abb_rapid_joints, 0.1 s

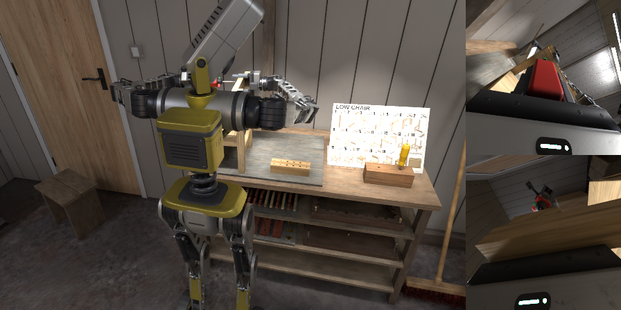R joints 68 20 -64 60 -30 63 6, 544 46 1137, -11 99 0, -1 0 -100, 60. L joints 77 54 -86 71 0 63 -54, 551 187 1139, 19 -98 1, -69 -12 72, 42. Torso joints 471. Base. Camera -804 -377 1620, 80 27 -53, 29 -96 -4
T_ROB_R: MoveAbsJ [68.0,19.8,-63.8,59.5,-29.6,62.6,5.6], vmax, fine, tool0;
T_ROB_R: g_MoveTo 59.6;
T_ROB_L: MoveAbsJ [76.7,54.5,-85.8,70.8,0.3,63.3,-54.5], vmax, fine, tool0;
T_ROB_L: g_MoveTo 41.8;
Set_torso [470.7];
Set_base [0.0,0.0,0.0];

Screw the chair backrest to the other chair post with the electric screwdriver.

T_ROB_R: MoveAbsJ [68.5,17.1,-64.5,58.0,-29.6,63.7,5.6], vmax, fine, tool0;
T_ROB_R: g_MoveTo 49.6;
T_ROB_L: MoveAbsJ [76.7,52.9,-85.7,72.1,-0.1,61.2,-55.3], vmax, fine, tool0;
T_ROB_L: g_MoveTo 31.8;
